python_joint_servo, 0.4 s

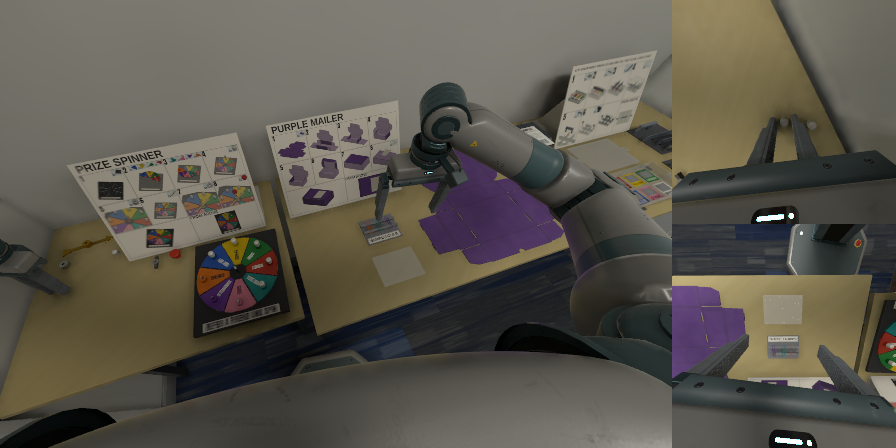R joints 53 46 -49 130 -103 115 -108, 463 -242 1019, 0 0 -100, 0 100 0, 128. L joints 72 69 -106 60 100 -63 -22, 495 723 819, -10 2 -99, 21 98 0, 27. Torso joints 805. Base. Camera 125 -10 1518, 55 -9 -83, -17 -99 0
right.servo_j([0.921, 0.796, -0.863, 2.270, -1.797, 2.000, -1.877])
right.gripper.move(0.128)
left.servo_j([1.248, 1.203, -1.858, 1.048, 1.737, -1.097, -0.384])
left.gripper.move(0.027)
torso.move(0.805)
base.move(0.000, 0.000, 0.000)

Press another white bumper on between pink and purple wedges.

left.servo_j([1.244, 1.201, -1.856, 1.043, 1.741, -1.097, -0.390])
left.gripper.move(0.000)
